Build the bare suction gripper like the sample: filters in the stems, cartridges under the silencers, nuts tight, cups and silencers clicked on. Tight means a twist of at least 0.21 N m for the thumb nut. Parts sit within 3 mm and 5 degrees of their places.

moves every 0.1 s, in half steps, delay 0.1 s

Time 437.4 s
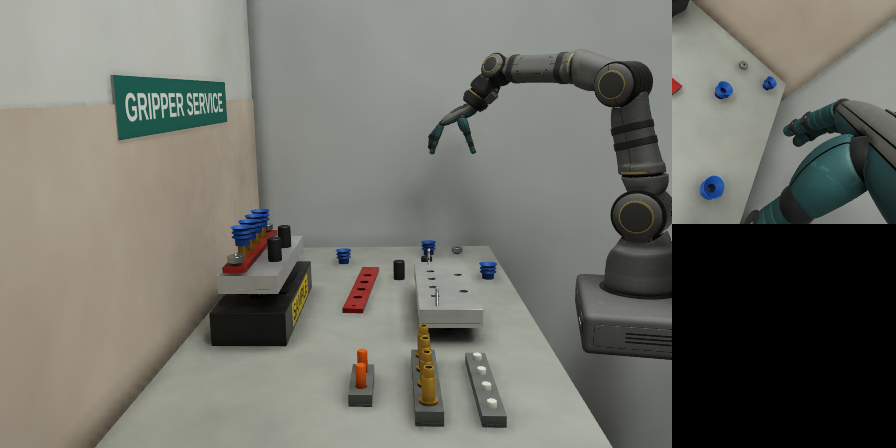C511 R574532648500600500405500531081t513490603i518589604m503590605e647496581

hold
B499503501
B496511505
B492522510
B488533514
B485543518
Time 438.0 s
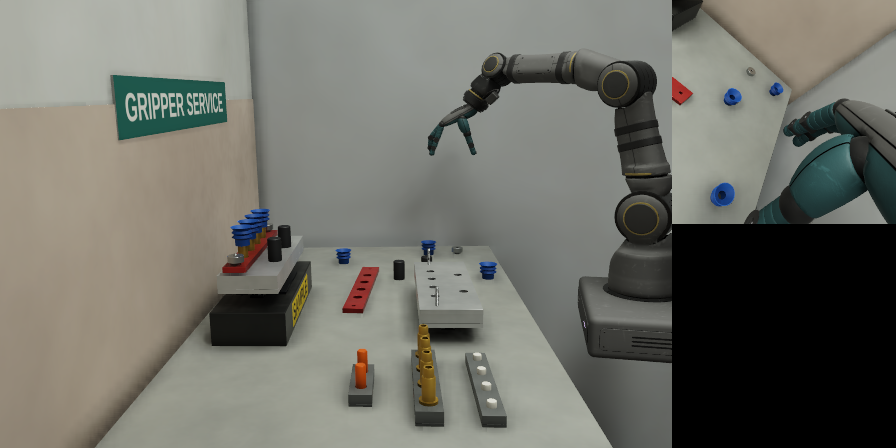C511 R572532637500600500404500528081t513490603i518589604m503590605e647496572

R499498496 B481551522
B479557525
B477561527
B477563527
B477563527
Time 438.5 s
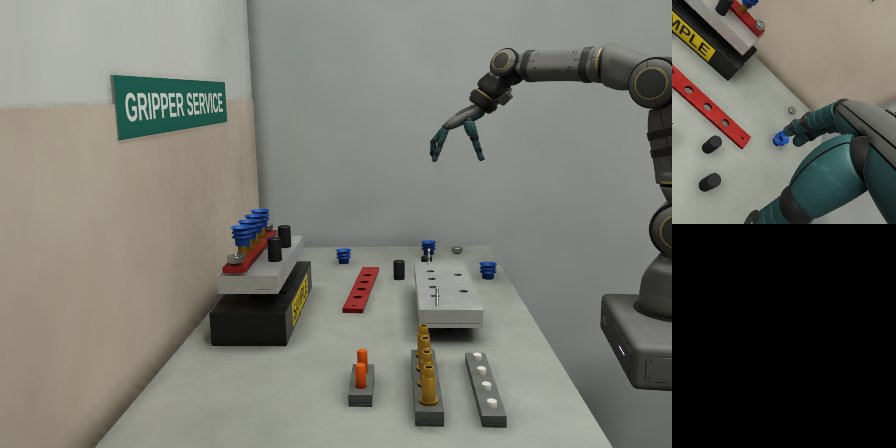C511 R568532595500600500402500519081t513490603i518589604m503590605e649496537

B478561526
B479556525
B482549522
B485541518
B489532513
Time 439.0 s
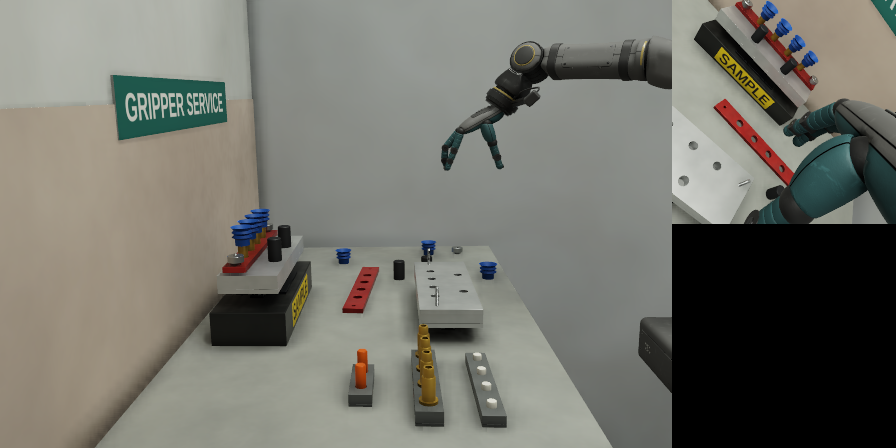C511 R568532556500600500401500511081t513490603i518589604m503590605e653496506

B493521509
B497509504
hold
hold
hold
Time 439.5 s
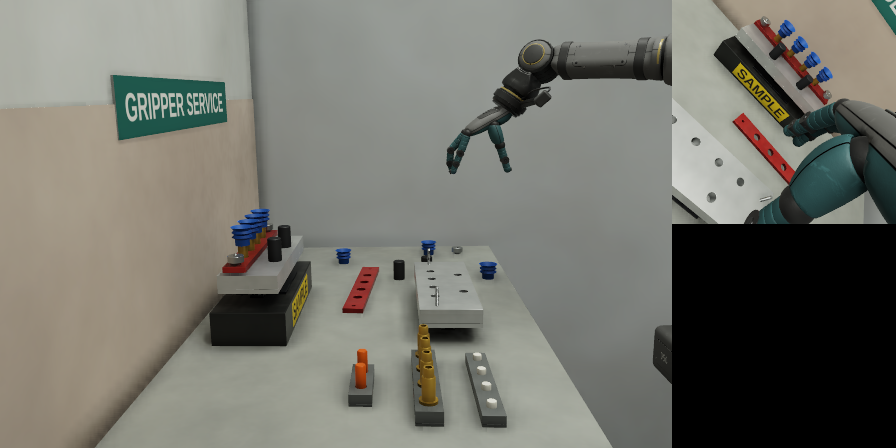C511 R568532550500600500400500510081t513490603i518589604m503590605e654496500

hold
hold
hold
hold
hold
Ri501500500m501500500
Ri502500500m502500500
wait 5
R494506492t500504501i500492501m500495500
R491514482t500510501i500487501m500489500
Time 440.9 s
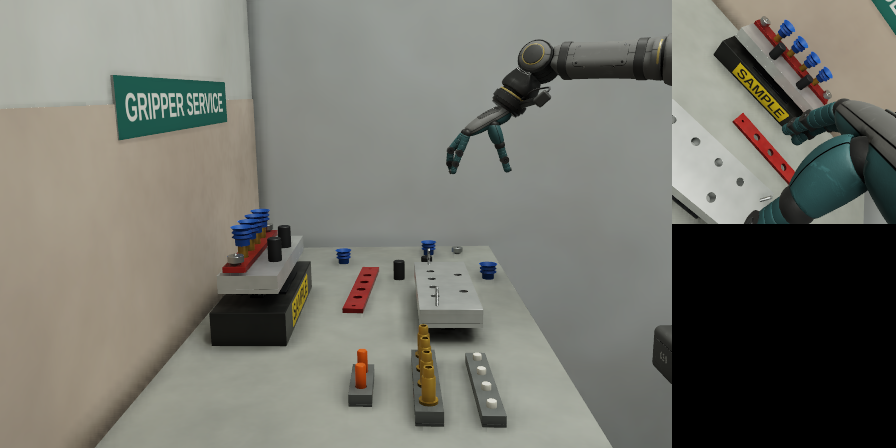C511 R568532549500600500400500510081t513490603i520589604m505590605e654496500

R487526469t500511501i500486501m500488500
R485534465t500513500i500489500m500488500
R485534467t500511500i500489500m500488500
R489530476t500511500i500490500m500488500
R492520488t500505500i500499500m500498500
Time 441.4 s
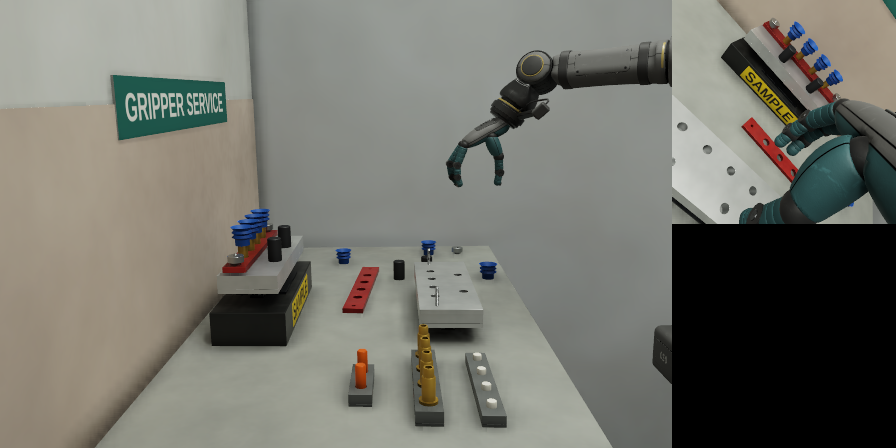C511 R565538543500600500400500510051t513506605i520569606m505571605e656495498

R496508496t501516498i500494499m500493499
Rt500503500i500498500m500496500
Rt500502500m500498500
Rm500499500
R498500498
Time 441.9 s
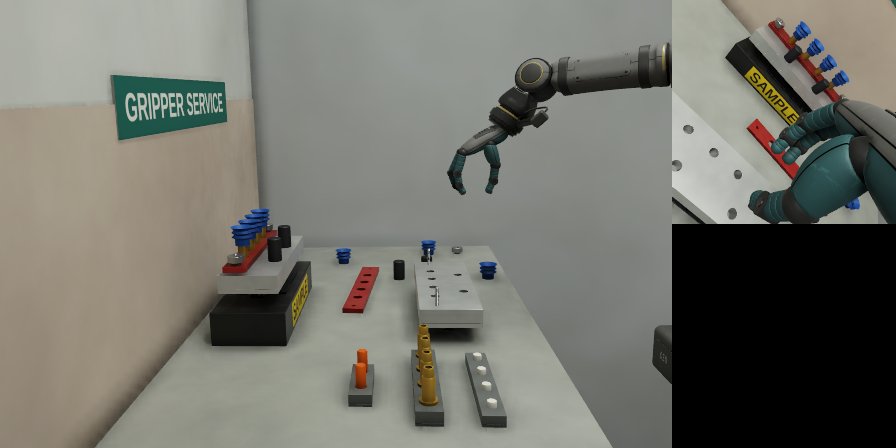C511 R565540541500600500400500509037t513515604i520564606m505565605e656495498

R494498490500496500500
R487500475500494500500
R476508457500492500500
R466520441500490500500
R459534424500490500500
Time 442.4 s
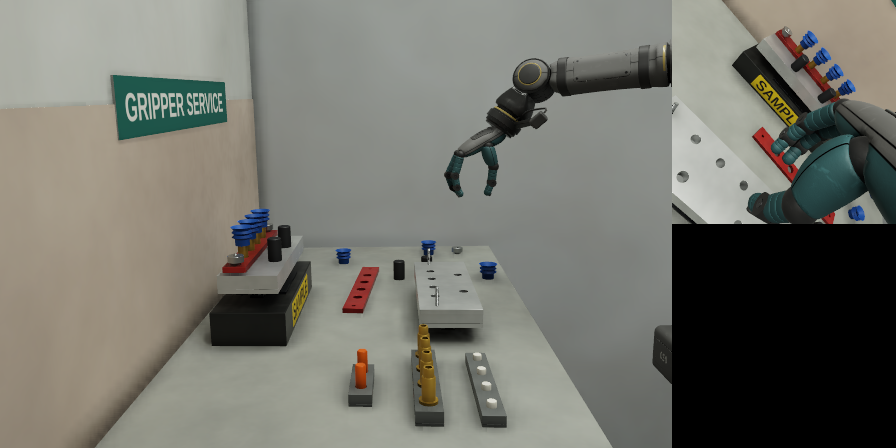C511 R561541534500600500400500505037t513515604i520564606m505564605e655495497

R453544414500490500500
R450552406500492500500
R448556404500492500500
R448558404500492500500
R450562404500490500500
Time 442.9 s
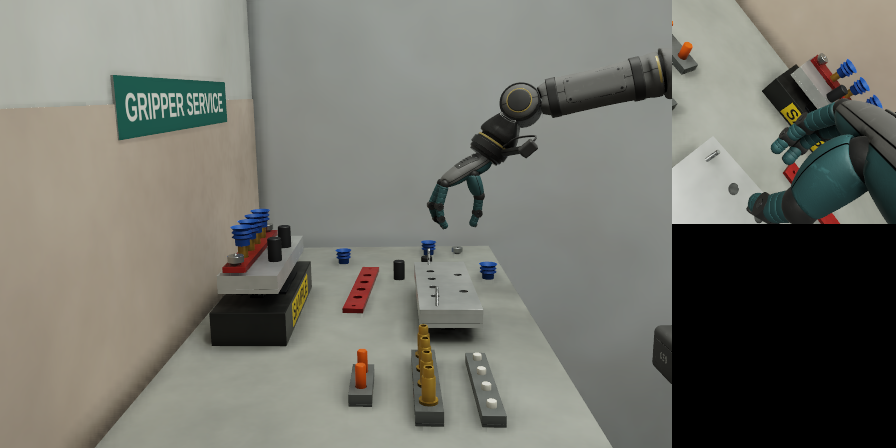C511 R550553513500600500400500498037t513515604i520564606m505564605e651496496

R450562404500490502500
R450564406498490502500
R449564408498490502500
R453564414500492500500
R459560424500492500500
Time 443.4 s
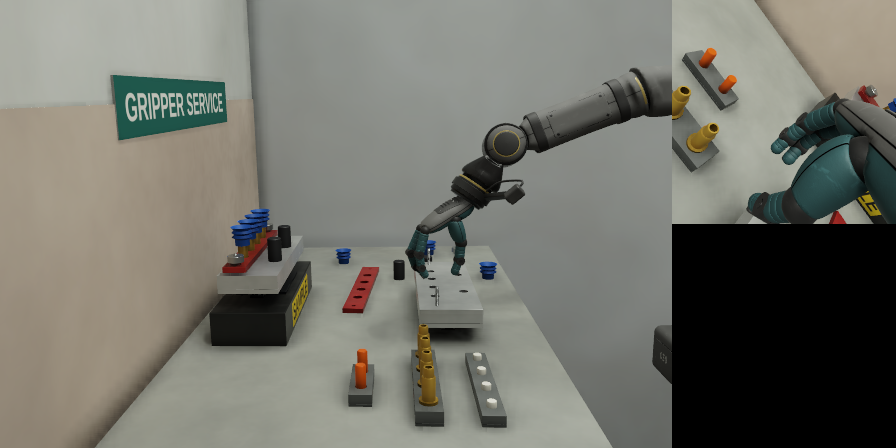C511 R538568492500600500400500490037t513515604i520564606m505564605e639499494

R466554437500492500500
R476544455500490502500
R483534471500490502500
R493522486
hold
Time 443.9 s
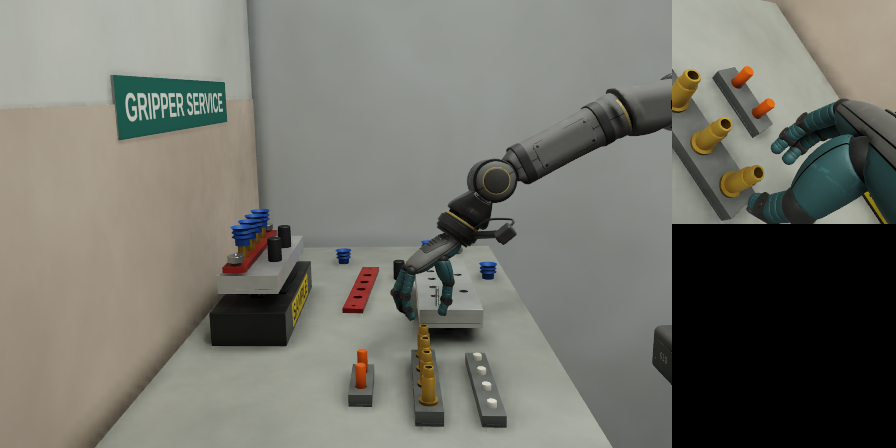C511 R533578481500600500401500483037t513515604i520564606m505564605e632503492

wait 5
R500498502
hold
hold
R496514502t500505500i500494500m500495500
R494528502
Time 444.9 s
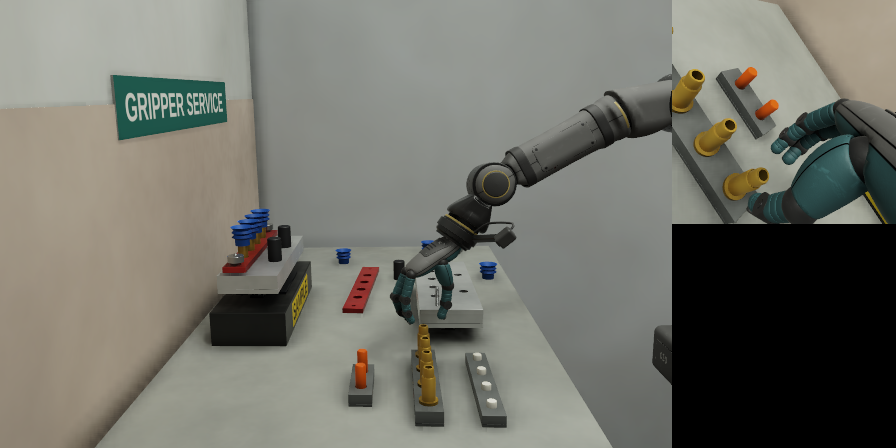C511 R533578481500600500401500483035t513515604i520563606m505563605e631503492

R494540502i500494500
R496540500t500504500i500494500m500495500
R500532500t500504500i500494500
R500520502t500504500i500494500m500496500
R500510502t499504500i500493500m500495500
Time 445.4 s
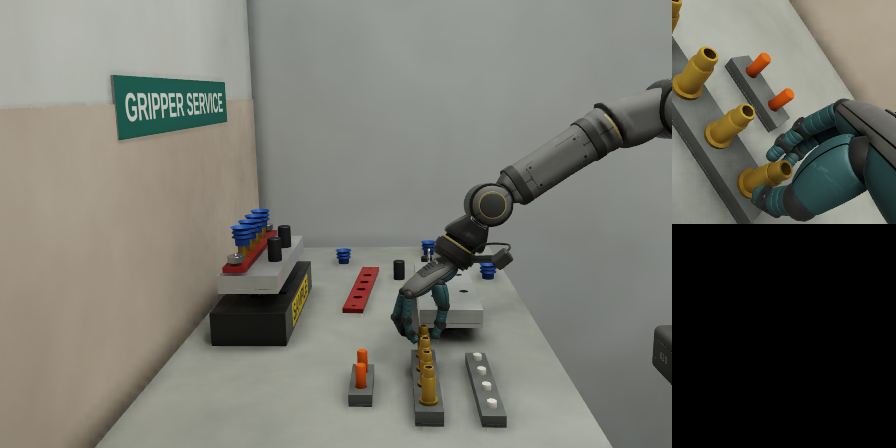C511 R532586481500600500401500483020t513522605i520553606m505556605e628506492

Rt499504500i500493500
Rt500504500i500498499m500495500
Rt500500499m500495500
Rm500495500
Rt500499500m500495500
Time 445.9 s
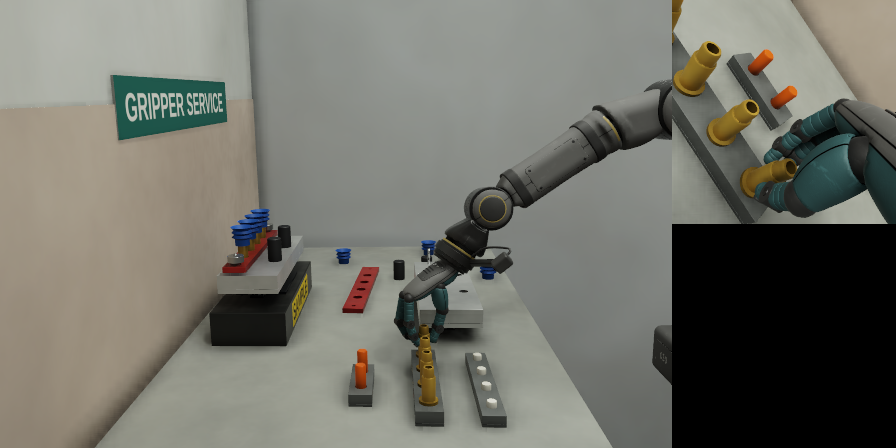C511 R532587481500600500401500483014t512523604i520550605m505550605e628506492

Rt501505499i500497499m500500499
Rt501510498i499496499m500499498
hold
Ri499496499m500497499
Ri499495499
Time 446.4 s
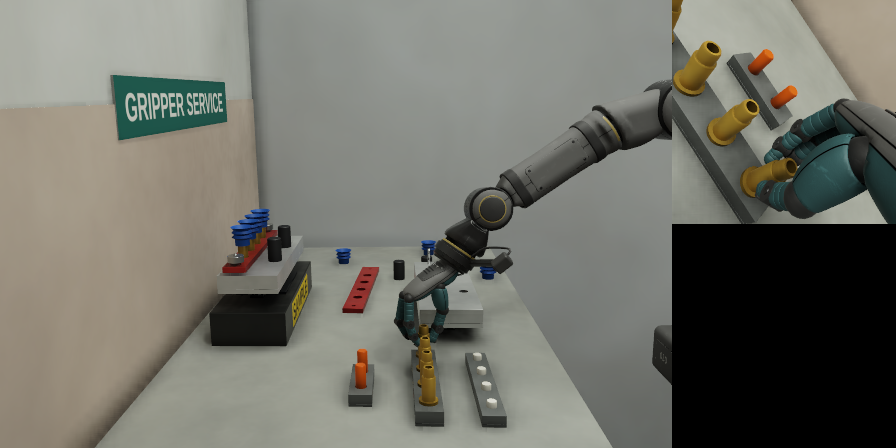C511 R532587481500600500401500483012t513525604i520550606m505549605e628506492

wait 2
Ri499495498
Rt501508498m500497498
R500496502
R500484502t501509498
R500466502
R502446506500502500500
R503428516500506500500m500496499
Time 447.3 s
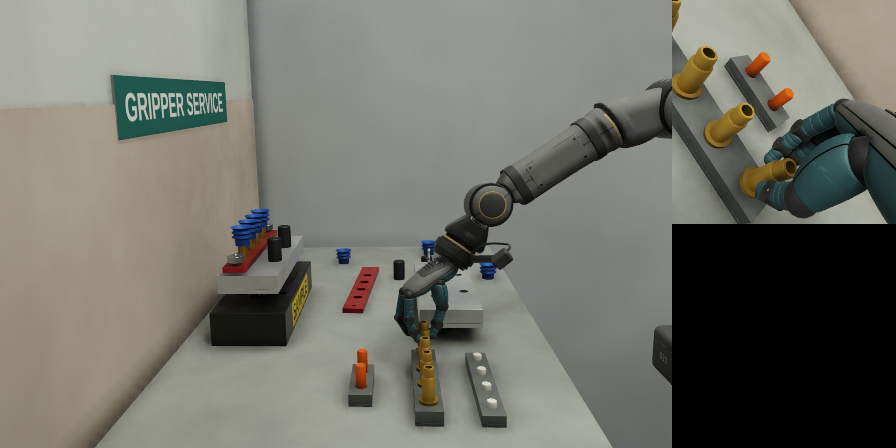C511 R532583481500600500401500483012t513525604i520550605m505550605e630504492

R507418538500508500500t501510497i499494498
R512416562498508500500
R515426589498508500500m499496498
R518440605500508500500
R520454615500508500500
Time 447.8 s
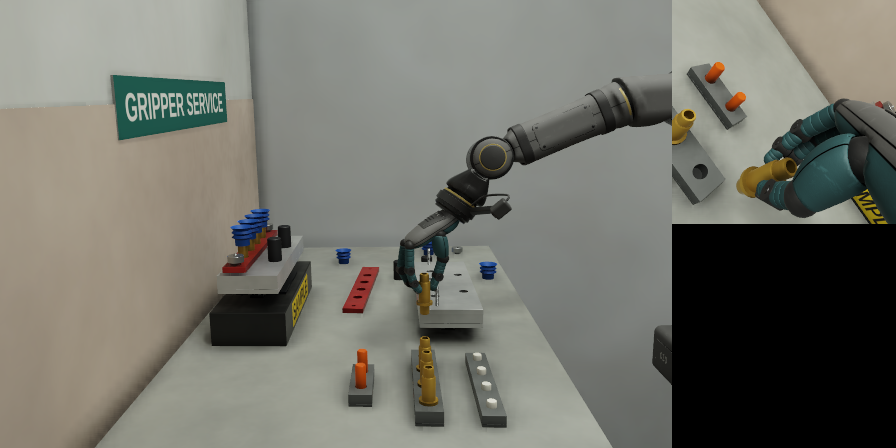C511 R534566494500600500401500489011t513526604i520550605m505549605e637501496

R522464619500508498500
R523474621500508498500
R523482623500508500500
R521490623500508500500
R521496625500510500500
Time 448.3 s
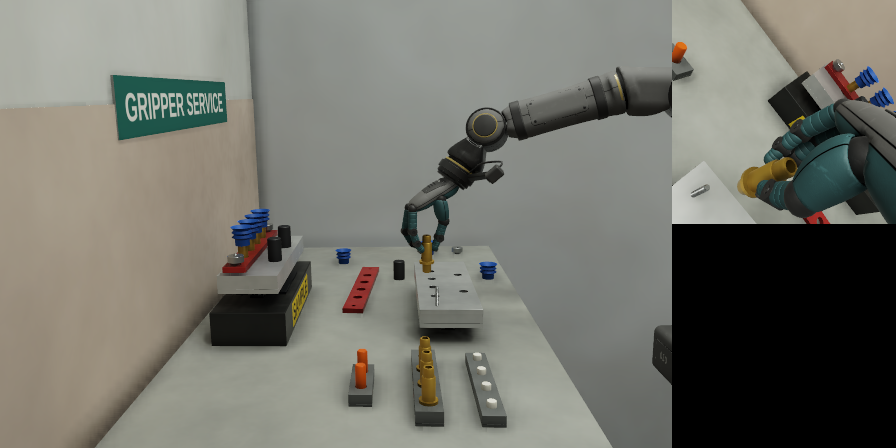C511 R539559521500600500400500496011t513526604i520550605m505549605e639500502

R521500625500510500500
R523506623502508500500
R521514621502508500500
R522522615500508500500
R518530601500508500500
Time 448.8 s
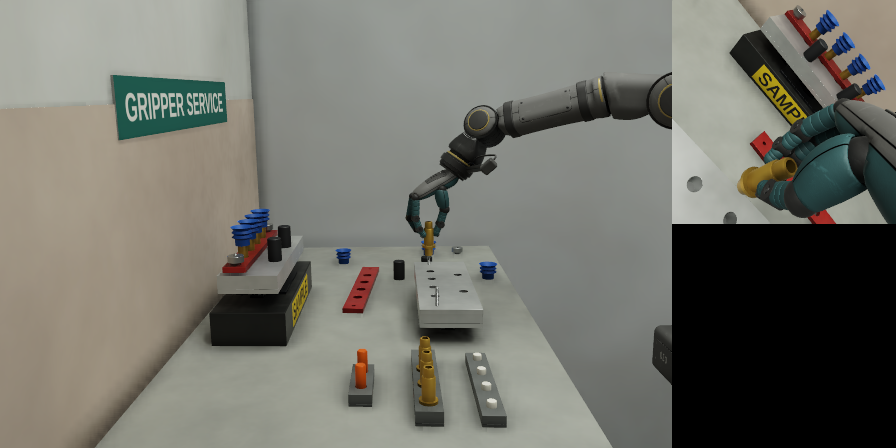C511 R544561549500600500400500502011t513526604i520550605m505549605e636504511

R515536581500508500500
R510538554500508500500
R507534532502508500500
R503522514502506500500
hold
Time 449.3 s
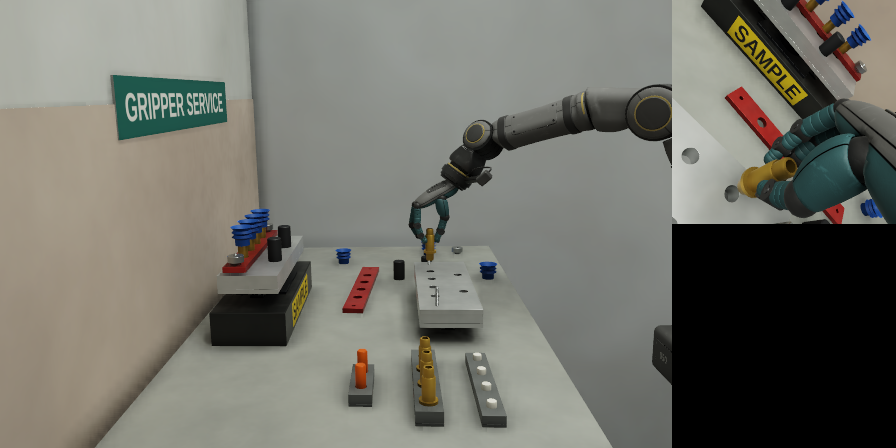C511 R547569564500600500400500509011t513526604i520550605m505549605e634508517

hold
hold
hold
Ri499493498
R498500498
hold
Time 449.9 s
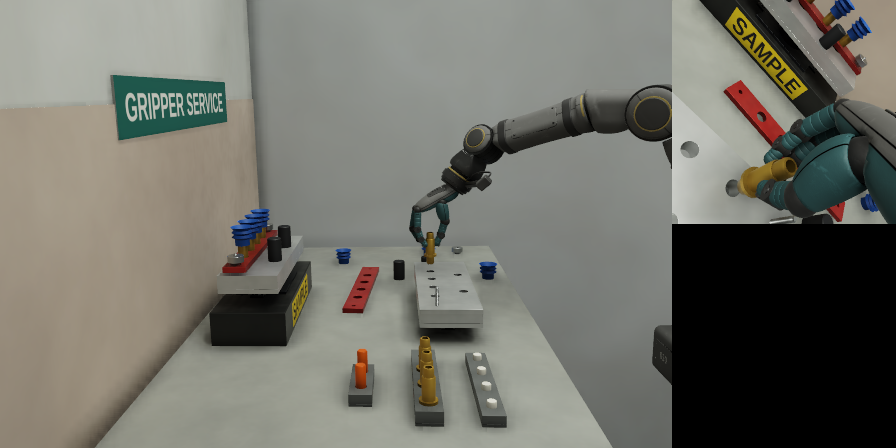C511 R547569564500600500400500509011t513526604i520550605m505549605e634508517

hold
hold
R500498500498500500500
R502502500496500502500
R502506500494500502500
R502510500494500502500
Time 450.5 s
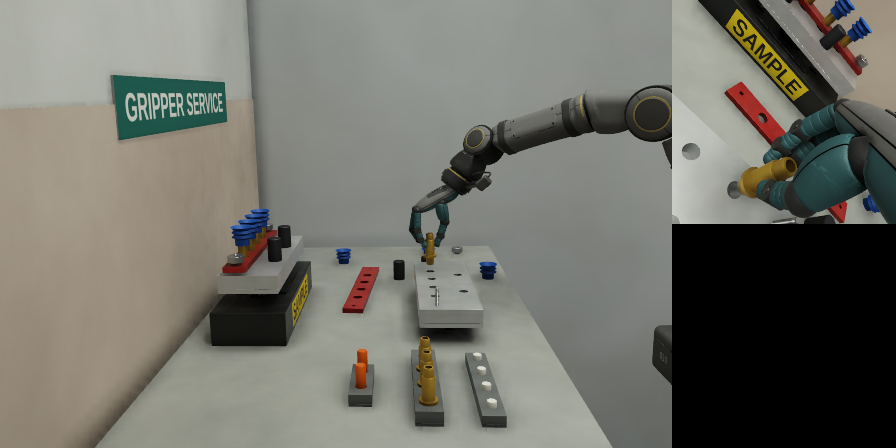C511 R547570564499600498400499510011t512526604i521550605m505549605e634508517

R500512500
R500512500
R500512500
R500510500
R500510500
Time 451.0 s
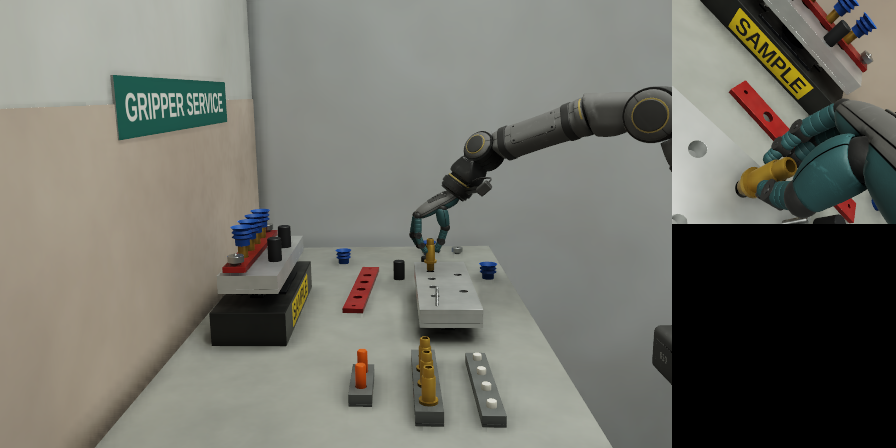C511 R547573564499600497400499509011t512526604i521550605m505549605e633508518

R500510500i498492497
R500512500
R500512500
R500512500
R500512500
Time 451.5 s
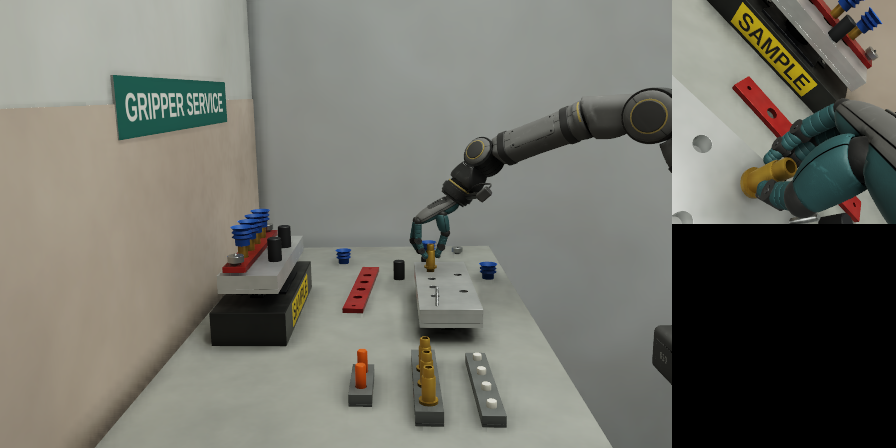C511 R547576564499600497400499509011t512526604i520549605m505549605e633509519

R500510500
R500506500
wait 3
Rt501507498i499494498m500498499
R500498500t500502500i500498500m500499500
Rt500499500i500501500m500501500
Rt500499500i500501500m500501500
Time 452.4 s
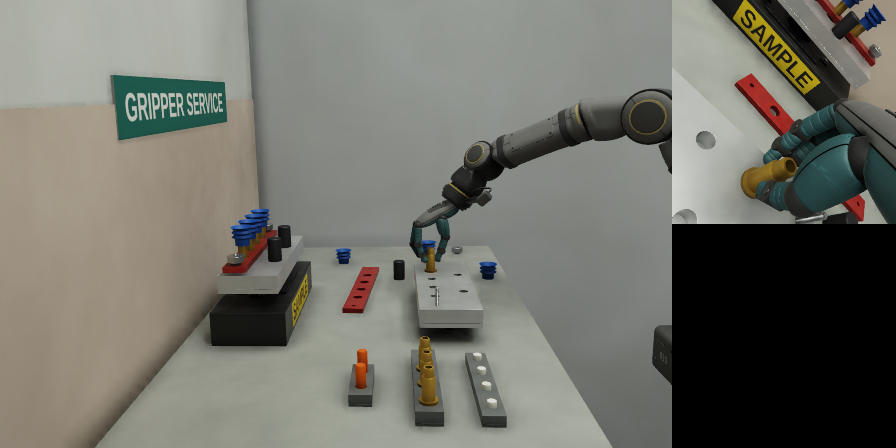C511 R547577564499600497400499510013t512525604i521550606m505550605e633509519

Rt500498500i500502500m500502500
Rt500498500i500502500m500503500
Rt500495500i499507500m500508500
Rt500495500i499508500m500508500
hold
Rt501498500
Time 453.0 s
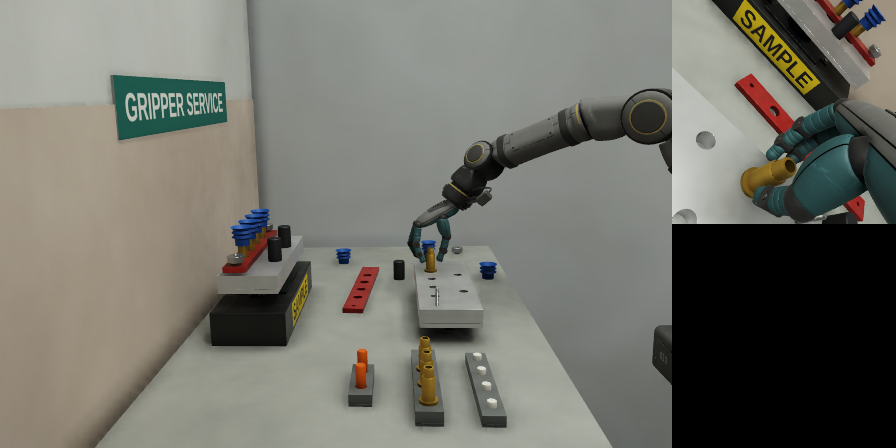C511 R547577564499600497400499509026t512519604i520558606m505558605e633509519

R500496500m501502500
R498484500504500498500t501496500i500505499m501505500
R498468500506500498500t500496500
R498446498506500498500
R498430492i500501500
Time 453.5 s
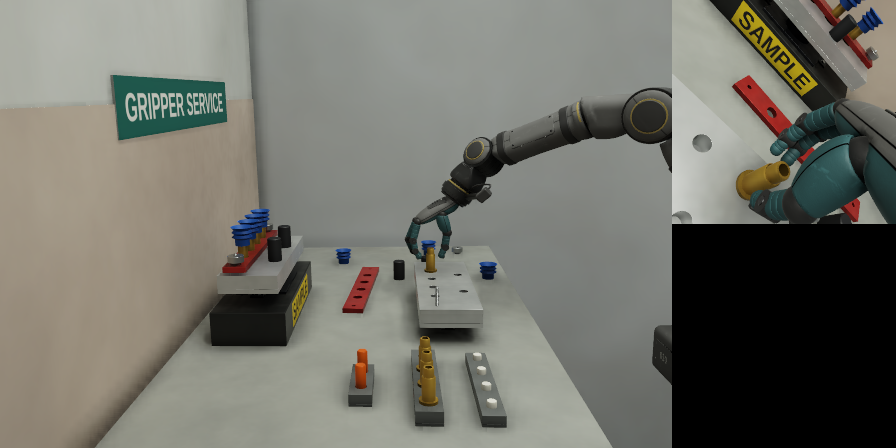C511 R547573564500600499400500509035t513516604i520563605m506563605e633508517

R493422466
R488428436
R484446405
R480466389
R479486379
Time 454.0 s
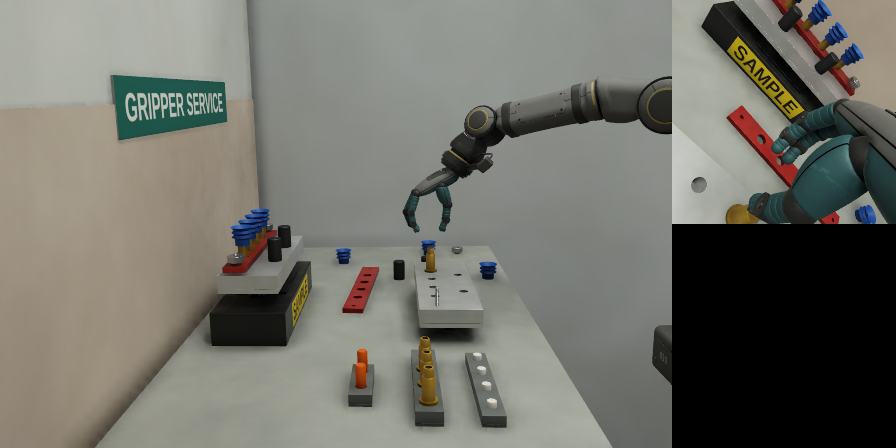C511 R545558551500600500400500510037t513515604i520564605m506564605e637503508

R479498377
R479508377
R479514379
R479520379
R479524379
